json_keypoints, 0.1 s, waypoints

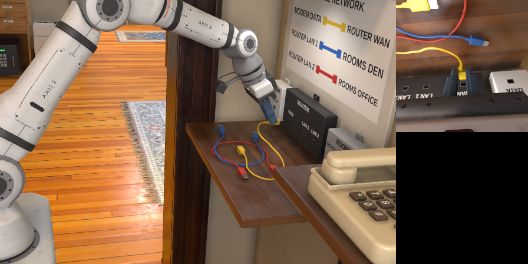R 745 149 932, 46 -5 -88, 9 100 -1, 14. Camera 154 -910 1370, 32 87 -38, 94 -32 5
{"arm": {"points": [689.0, 154.8, 1038.1, 743.0, 131.9, 932.1, 746.2, 165.6, 931.8]}}

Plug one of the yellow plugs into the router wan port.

{"arm": {"points": [694.7, 154.2, 1038.1, 749.4, 138.2, 932.0, 751.2, 158.1, 931.8]}}
